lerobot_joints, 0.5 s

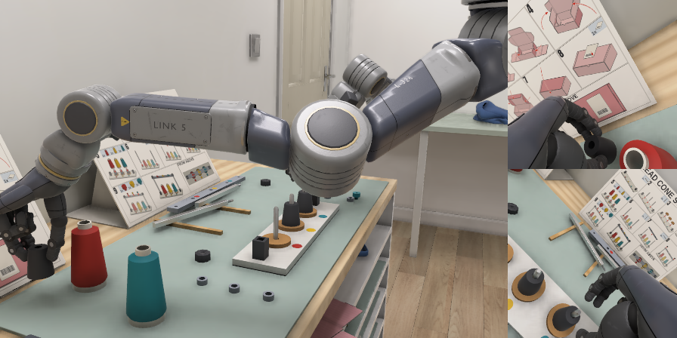R joints 19 64 -85 111 32 -92 70, 426 14 105, -2 -1 -100, 97 22 -2, 37, tips 15 21 125, 24 72 125, 6 72 125, -10 40 64, -21 40 58. L joints 45 70 -50 36 50 -57 -6, 671 504 81, 0 0 -100, -98 -21 0, 23, tips 15 -27 124, 24 -65 126, 6 -66 126, -10 -40 58, -21 -40 53. Torso joints 571. Base. Camera 117 961 372, 40 -88 -25, -91 -42 0
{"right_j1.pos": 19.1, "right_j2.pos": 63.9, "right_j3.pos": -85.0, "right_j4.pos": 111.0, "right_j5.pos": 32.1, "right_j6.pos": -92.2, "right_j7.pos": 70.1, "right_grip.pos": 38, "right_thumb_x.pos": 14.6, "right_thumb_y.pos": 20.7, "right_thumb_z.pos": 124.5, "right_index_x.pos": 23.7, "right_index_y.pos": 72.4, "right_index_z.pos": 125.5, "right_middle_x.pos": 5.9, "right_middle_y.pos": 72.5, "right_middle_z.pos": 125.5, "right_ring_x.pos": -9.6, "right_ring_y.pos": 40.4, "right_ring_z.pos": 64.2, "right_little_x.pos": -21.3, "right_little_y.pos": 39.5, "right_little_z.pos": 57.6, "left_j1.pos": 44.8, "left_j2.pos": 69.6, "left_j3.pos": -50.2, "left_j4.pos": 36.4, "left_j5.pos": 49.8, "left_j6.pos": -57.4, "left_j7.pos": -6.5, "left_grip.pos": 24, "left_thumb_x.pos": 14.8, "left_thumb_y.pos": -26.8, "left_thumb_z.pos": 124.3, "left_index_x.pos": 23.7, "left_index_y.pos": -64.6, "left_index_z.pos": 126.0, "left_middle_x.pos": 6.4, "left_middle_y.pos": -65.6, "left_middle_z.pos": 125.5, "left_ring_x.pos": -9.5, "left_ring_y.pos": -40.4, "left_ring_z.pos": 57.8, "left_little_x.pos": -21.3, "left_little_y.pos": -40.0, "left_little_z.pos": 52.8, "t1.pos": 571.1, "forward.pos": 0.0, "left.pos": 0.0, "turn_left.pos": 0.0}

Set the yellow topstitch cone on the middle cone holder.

{"right_j1.pos": 40.7, "right_j2.pos": 65.0, "right_j3.pos": -83.9, "right_j4.pos": 120.3, "right_j5.pos": 36.5, "right_j6.pos": -92.5, "right_j7.pos": 64.1, "right_grip.pos": 55, "right_thumb_x.pos": 14.6, "right_thumb_y.pos": 12.8, "right_thumb_z.pos": 124.5, "right_index_x.pos": 23.7, "right_index_y.pos": 81.2, "right_index_z.pos": 125.5, "right_middle_x.pos": 5.9, "right_middle_y.pos": 81.0, "right_middle_z.pos": 125.5, "right_ring_x.pos": -9.6, "right_ring_y.pos": 39.9, "right_ring_z.pos": 65.6, "right_little_x.pos": -21.3, "right_little_y.pos": 39.5, "right_little_z.pos": 59.6, "left_j1.pos": 42.5, "left_j2.pos": 75.9, "left_j3.pos": -50.2, "left_j4.pos": 42.8, "left_j5.pos": 55.2, "left_j6.pos": -67.6, "left_j7.pos": -8.4, "left_grip.pos": 9, "left_thumb_x.pos": 16.0, "left_thumb_y.pos": -39.6, "left_thumb_z.pos": 121.3, "left_index_x.pos": 22.7, "left_index_y.pos": -57.9, "left_index_z.pos": 124.4, "left_middle_x.pos": 6.5, "left_middle_y.pos": -59.9, "left_middle_z.pos": 123.0, "left_ring_x.pos": -9.7, "left_ring_y.pos": -41.8, "left_ring_z.pos": 56.4, "left_little_x.pos": -21.5, "left_little_y.pos": -41.6, "left_little_z.pos": 51.2, "t1.pos": 570.8, "forward.pos": 0.0, "left.pos": 0.0, "turn_left.pos": 0.0}
